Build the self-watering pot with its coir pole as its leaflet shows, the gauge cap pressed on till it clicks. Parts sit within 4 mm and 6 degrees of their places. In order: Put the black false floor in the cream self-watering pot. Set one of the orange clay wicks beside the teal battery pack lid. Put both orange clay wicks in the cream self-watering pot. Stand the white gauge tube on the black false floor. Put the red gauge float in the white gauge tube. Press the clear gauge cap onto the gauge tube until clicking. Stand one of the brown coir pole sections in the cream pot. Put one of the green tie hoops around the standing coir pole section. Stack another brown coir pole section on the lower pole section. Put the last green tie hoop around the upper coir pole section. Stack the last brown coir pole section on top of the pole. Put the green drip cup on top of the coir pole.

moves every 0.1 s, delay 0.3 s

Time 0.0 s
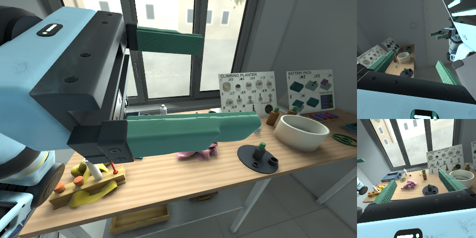C532 R595516267464508593593501536110e638585216 L509508280597508521517538409110e415566289

hold
R500498500 L500498500
R501492499e500493508 L500493499e498492499
R500486499e499487512 L500486499e497484497
R499481499e499482508 L500480499501500500500e497479497
R500476499e501476502 L500475499e498475497
R500472499501500500500e503472499 L500472499e498472498
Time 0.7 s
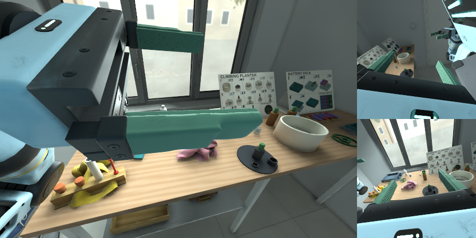C532 R595516267464508593593501536110e638585217 L509507280597508521517538409110e415565289

R500476500e502477499 L500476500e498476497
R500481500e500482500 L500482500e498481497
R500481500e500481500 L500482500e498481497
R500482500e500482499 L500482500e498482496
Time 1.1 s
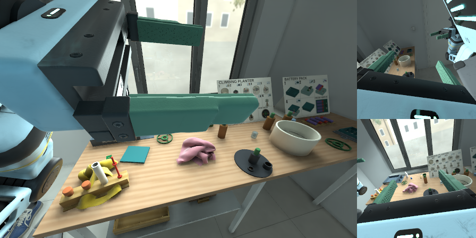C531 R595514270464507593593501536110e638584222 L509505282597508521517539410110e414564290

R500482500e499482499 L500481500e498481496
R500480500e500480500 L500479500e498479496
R500480500e500480500 L500480500e498480496
R500481500e499481499 L500481500e497481495
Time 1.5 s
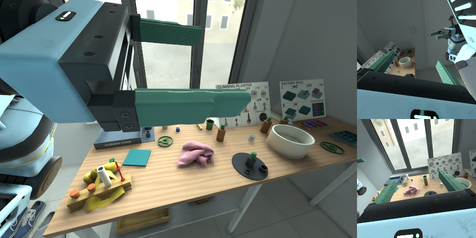C532 R595514272464507593593501536110e639583223 L509505284597508521517539409110e413563291

R500481500e498481499 L499481500e497480494
R500481500e498481499 L499481501e496480493
R500486501e496486500 L500486502e495485492
R500493502499500500500e494493500 L501493502e496492492
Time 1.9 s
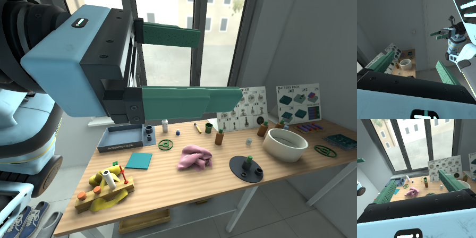C532 R595515275464507593593501536110e638584226 L509506287597508521517539409110e412563292

R500499502 L500500502499500500500
hold
L500500500
hold
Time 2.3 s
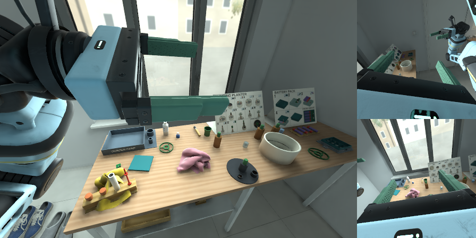C531 R595518279464508593593501536110e636588230 L509509292597508521517539409110e410566293

hold
hold
R500499501
R499500503499500500500
R499500505499499501500
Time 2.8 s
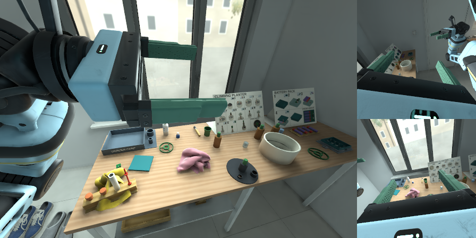C531 R595519280464508593593501536110e636588230 L509510292597508521517538409110e410567293

R498500507499499501500e500498504
R497500509498499501500e501497505
R496500511498499501500e501496504
R496501513498499501500e501497504
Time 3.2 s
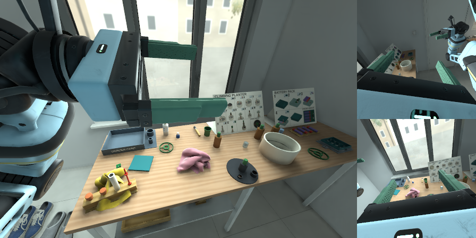C531 R595519281464508593593502536110e636588230 L509510292597508521517538409110e410567293

R495501515497498502500e501497505
R495502517496498502500e501495506
R494503519496498502500e501495506
R492505521496498502500e500496507
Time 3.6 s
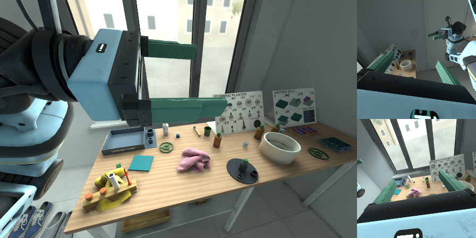C531 R593519285462511592593504538110e637586232 L509510292597508521517538409110e410567293

R492506522496499501500e501495506
R491508524495499501500e501494506
R490510526495499501500e500494507
R490511526494499501500e501494507
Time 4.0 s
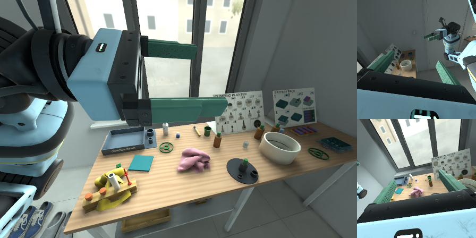C532 R590520294458516590591510540110e637584235 L509510292597508521517538409110e410567293

R490514527494499501500e500494507
R490517528494500501500e500495506
R489520527493500500500e500494507
R489523528493500499500
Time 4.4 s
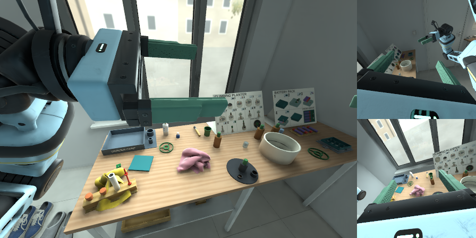C531 R586524304457522588590514541110e638581238 L509510292597508521517538409110e410567293

R490525528493501499500
R490527526493502499500
R491530524493502498500e500495505
R492533524493501497500e501494504
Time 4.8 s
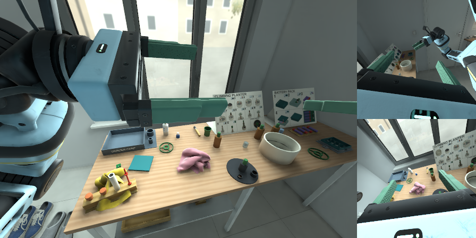C532 R581534318457532584590519539110e638579241 L509510292597508521517538409110e410567293

R493535523493502497500e502494503
R495537520493502497500e501495503
R497538518494502496500e501495502
R498540516494502496500e501494501
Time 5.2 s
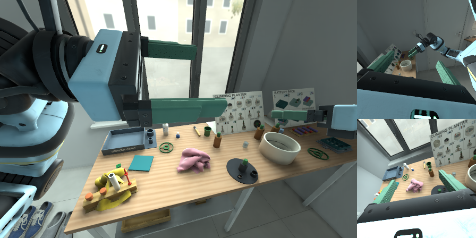C531 R576547329460542581592520535110e638576243 L509510292597508521517538409110e410567293

R499540514494502496500e501494501
R501540511494502495500e501495501
R503541509494503495500e501495501
R505539507494503495500e502496500
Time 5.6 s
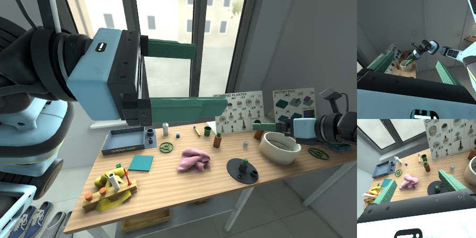C532 R574565337465553577594518530110e638573244 L509510292597508521517538409110e410567293

R506539505495502495500e501496500
R506538502495501495500e501496500
R507535501495501495500e502496499
R509534500496502495500e501497499
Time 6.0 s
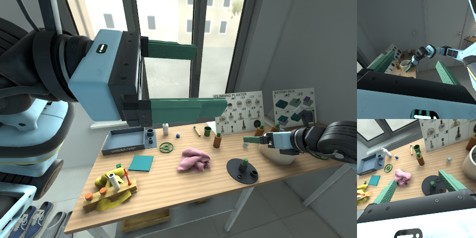C531 R576583342472562573596513525110e638571245 L509510292597508521517538409110e410567293

R508531498496501496500e501497499
R508528497496501496500e501497499
R508525497497501496500e501498499
R508523497497501497500e501498499
